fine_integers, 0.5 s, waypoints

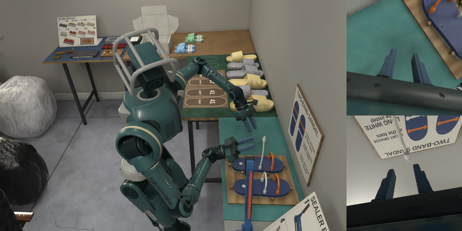R 472 44 205, 89 15 42, -17 99 0, 36. L 470 279 96, 48 -34 -81, -58 -82 0, 30. Base. Camera 461 -937 1088, -27 76 -60, 96 27 -9
47183,4435,20514,-939,11307,1513,3565,47045,27934,9557,26858,-8494,8754,3035,0,0,0

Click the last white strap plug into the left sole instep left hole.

51796,6226,20101,-1460,11559,1166,3565,47048,27944,9544,26858,-8493,8751,3035,-8,4,0
